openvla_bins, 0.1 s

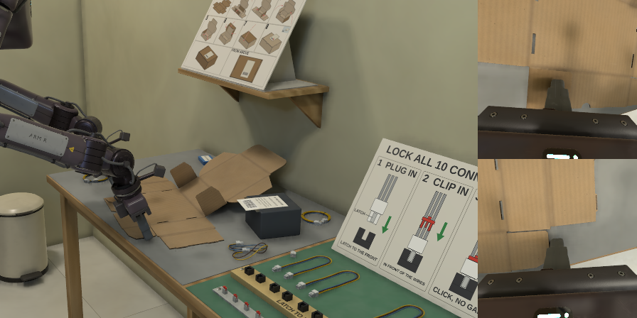R -226 186 1490, 29 86 42, 41 29 -86, 0. L -337 102 1727, 41 89 19, 40 1 -92, 0. Base. Camera 1452, 3 -95 -30

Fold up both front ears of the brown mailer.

127 128 130 128 128 128 0 128 128 128 128 128 128 0 128 128 128
